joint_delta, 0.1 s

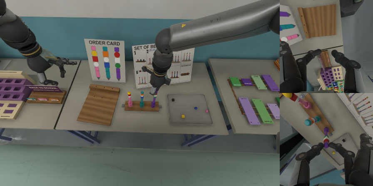R joints 105 17 -120 105 -62 8 -152, 480 -72 205, -1 0 -100, 85 -53 0, 12, tips 0 -16 145, 23 91 138, 0 14 146, -23 95 136. L joints 131 66 -127 117 -83 15 120, 447 377 334, 0 -1 -100, -95 30 0, 27, tips 0 23 144, 23 -100 131, 0 -22 146, -23 -102 129. Torso joints 854. Base. Head 2 59. Camera 124 4 765, 52 2 -86, 4 -100 0

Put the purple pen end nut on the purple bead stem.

R497499498498502497499488t500503499i500501500m500495499r500501499 L500500500500500500500501t500500500i500498498r500500500 B500500500
